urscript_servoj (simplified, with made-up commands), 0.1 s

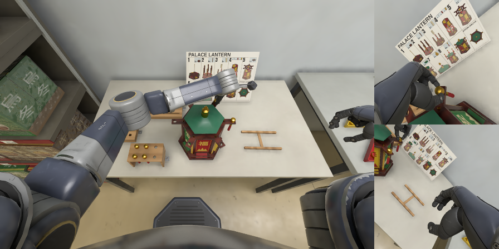R joints 101 58 -52 96 79 -95 -34, 343 -507 333, 0 0 -100, 97 25 0, 36, tips 14 21 124, 24 72 125, 6 72 125, -9 40 66, -21 39 60. L joints -15 71 -76 54 32 -76 70, 579 -141 225, 0 0 -100, -100 0 0, 7, tips 15 -32 124, 15 -63 125, 7 -45 63, -10 -42 56, -22 -42 51. Torso joints 687. Base. Head 0 57. Camera 103 -3 754, 54 0 -84, 0 -100 0
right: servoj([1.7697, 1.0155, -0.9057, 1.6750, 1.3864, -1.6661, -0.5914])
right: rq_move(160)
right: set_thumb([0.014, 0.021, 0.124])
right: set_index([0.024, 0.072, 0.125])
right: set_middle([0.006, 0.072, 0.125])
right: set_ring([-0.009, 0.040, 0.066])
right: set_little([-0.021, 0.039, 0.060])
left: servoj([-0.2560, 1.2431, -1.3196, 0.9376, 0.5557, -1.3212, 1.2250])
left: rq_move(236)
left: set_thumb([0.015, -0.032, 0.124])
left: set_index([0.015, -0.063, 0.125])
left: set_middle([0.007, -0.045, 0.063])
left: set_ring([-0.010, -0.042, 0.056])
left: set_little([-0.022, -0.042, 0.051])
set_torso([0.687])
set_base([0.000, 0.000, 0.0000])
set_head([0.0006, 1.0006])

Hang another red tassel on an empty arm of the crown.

right: rq_move(159)
right: set_thumb([0.014, 0.022, 0.124])
right: set_little([-0.021, 0.039, 0.059])
left: rq_move(233)
left: set_thumb([0.015, -0.030, 0.124])
left: set_index([0.015, -0.064, 0.125])
left: set_ring([-0.010, -0.042, 0.057])
left: set_little([-0.022, -0.041, 0.052])
set_head([0.0027, 0.9984])
